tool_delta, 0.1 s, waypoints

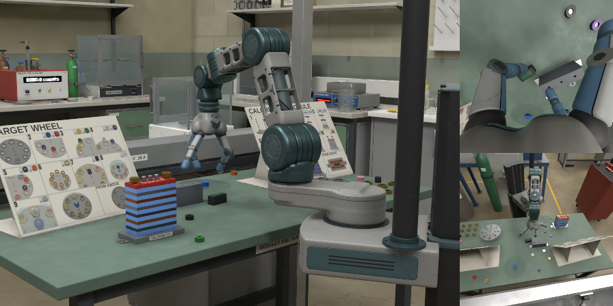R -58 356 1918, 0 100 -1, -85 1 52, 58, tips 0 -35 158, 124 0 138, 0 41 158, -124 0 138. Base. Camera 1342, 0 16 99, 100 -1 0

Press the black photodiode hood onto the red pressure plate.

R446508530499499515484t500509498i498500502m500488497r502500502 B500500500
